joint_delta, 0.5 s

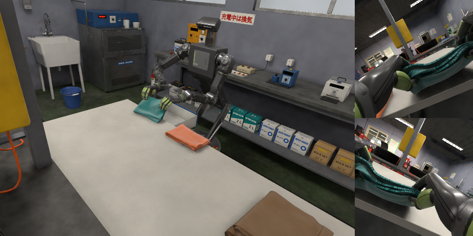R joints 50 27 -73 92 -25 -48 95, 631 -35 889, 66 26 -70, 73 2 69, 8, tips 16 34 124, 22 57 125, 4 58 125, -13 53 122, -28 53 109. L joints 16 -5 -2 96 12 -31 -5, 631 126 883, 68 -22 -70, -72 -1 -70, 7, tips 16 -36 124, 21 -58 125, 3 -59 125, -13 -55 122, -28 -55 109. Torso joints 396. Base. Camera 1558 1140 1549, -65 -60 -47, -71 70 8

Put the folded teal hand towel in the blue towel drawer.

R584539493579738428393492t502522492i499488495m500494497r500499499l500501500 L545518460570423299628493t501481492i500511496m501506498r501502499l500500500 B500500500
